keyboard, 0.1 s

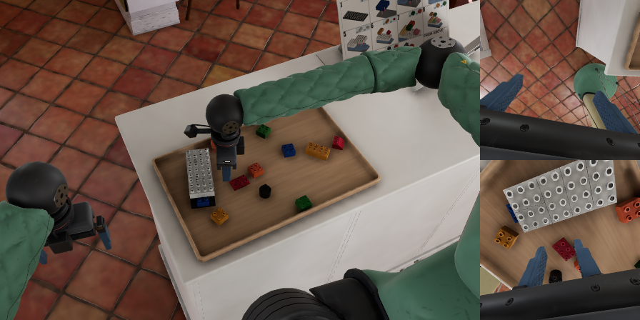R -27 955 690, -1 100 0, -6 0 100, 42. L -308 802 387, 0 100 0, 97 0 26, 110. Base. Camera 1033, 1 80 60, 100 -1 0

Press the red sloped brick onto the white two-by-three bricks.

R> d22 f1 w9 e1
